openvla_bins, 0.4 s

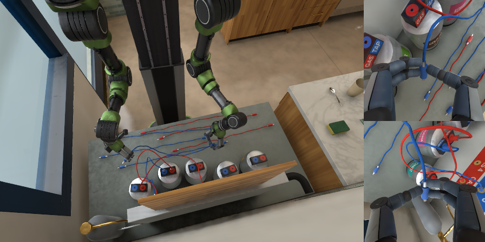R -263 180 981, 39 69 61, 76 14 -64, 6, tips 0 -11 127, 12 12 130, -12 13 131. L 162 140 1118, -25 81 53, -65 -55 53, 7, tips 0 11 127, 12 -12 130, -12 -13 130. Base. Camera 1250, -3 -46 -89

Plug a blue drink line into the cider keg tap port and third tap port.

213 138 106 117 113 77 0 128 128 128 128 128 128 128 128 128 142 149 89 86 84 123 0 128 128 128 128 128 128 128 128 128 128 128 128
